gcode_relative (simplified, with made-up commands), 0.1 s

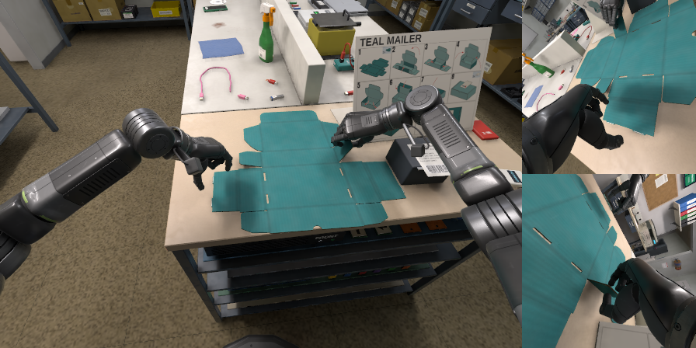R 627 -241 37, 37 15 -92, -5 99 14, 7, tips 18 30 107, 18 61 108, 6 44 75, -10 40 66, -21 39 60. L 498 117 51, 0 0 -100, -72 70 0, 48, tips 15 -4 124, 15 -89 125, 6 -44 75, -10 -41 66, -21 -39 60. Base. Head 0 48. Camera 79 0 542, 65 0 -76, 0 -100 0

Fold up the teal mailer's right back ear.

T1 G91 G1 X0.0 Y0.0 Z0.0 A0.0 B0.0 C0.0 S3.0
T1 M100 (thumb) 0.0 1.2 0.0
T1 M100 (index) -0.5 -1.6 0.0
